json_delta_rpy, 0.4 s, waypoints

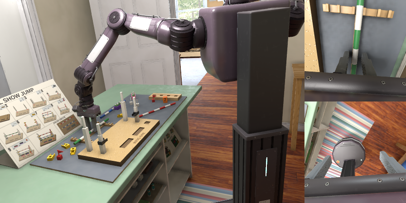R 420 -135 1099, 0 0 -100, 0 -100 0, 110. L 266 658 855, 0 0 -100, 55 84 0, 28. Base. Camera -910 471 1379, 93 -10 -34, -15 -98 -11

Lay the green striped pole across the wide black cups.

{"right": {"position": {"x": -0.3, "y": -0.6, "z": 0.0}}, "left": {"position": {"x": 0.2, "y": -0.2, "z": -1.7}, "rotation": {"roll": 0.1, "pitch": 0.0, "yaw": 0.0}, "grip": 0.06}}
